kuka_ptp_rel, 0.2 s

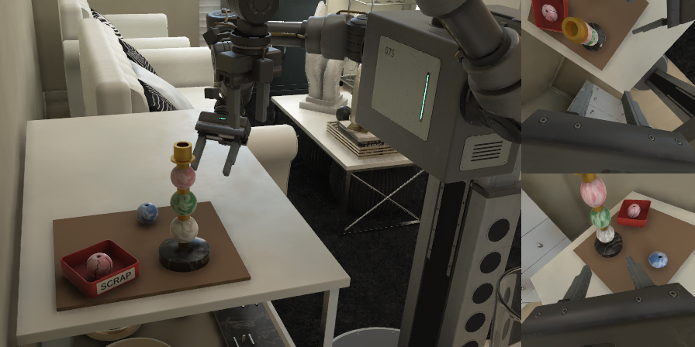R joints 86 46 -92 128 -40 -27 -74, 519 -101 950, 48 60 -64, 78 -62 0, 62. L joints 136 4 -118 93 -64 45 -72, 500 59 1117, 0 0 -100, -94 -34 0, 52. Torso joints 683. Base. Camera 852 989 1483, -34 -83 -43, -93 36 4

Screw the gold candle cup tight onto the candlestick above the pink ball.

END
